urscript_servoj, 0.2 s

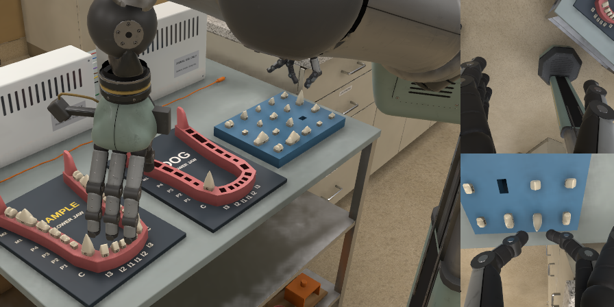R joints 53 91 -102 74 -42 12 108, 251 -712 110, -1 0 -100, 87 -49 -1, 24, tips 0 -22 145, 23 101 131, 0 20 146, -23 101 130. L joints 133 60 -129 126 -78 17 -119, 425 316 403, 0 0 -100, 0 -100 0, 126, tips 0 76 145, 23 -74 147, 0 -74 147, -23 -74 147. Torso joints 902. Base. Camera 203 929 882, 13 -83 -54, -98 -18 5
servoj([0.9236, 1.5904, -1.7816, 1.2970, -0.7397, 0.2176, 1.8873]) # right
rq_move(207) # right
set_thumb([0.000, -0.022, 0.145]) # right
set_index([0.023, 0.101, 0.131]) # right
set_middle([0.000, 0.020, 0.146]) # right
set_ring([-0.023, 0.101, 0.130]) # right
servoj([2.3220, 1.0389, -2.2433, 2.1904, -1.3633, 0.2889, -2.0836]) # left
rq_move(0) # left
set_thumb([0.000, 0.076, 0.145]) # left
set_index([0.023, -0.074, 0.147]) # left
set_middle([0.000, -0.074, 0.147]) # left
set_ring([-0.023, -0.074, 0.147]) # left
set_torso([0.902])
set_base([0.000, 0.000, 0.0000])

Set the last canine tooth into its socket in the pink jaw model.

servoj([0.9063, 1.5737, -1.7943, 1.2660, -0.7072, 0.2318, 1.9044]) # right
rq_move(208) # right
set_thumb([0.000, -0.021, 0.145]) # right
set_index([0.023, 0.103, 0.128]) # right
set_ring([-0.023, 0.103, 0.130]) # right
servoj([2.3222, 1.0397, -2.2437, 2.1904, -1.3638, 0.2886, -2.0845]) # left
set_base([0.000, 0.000, 0.0003])
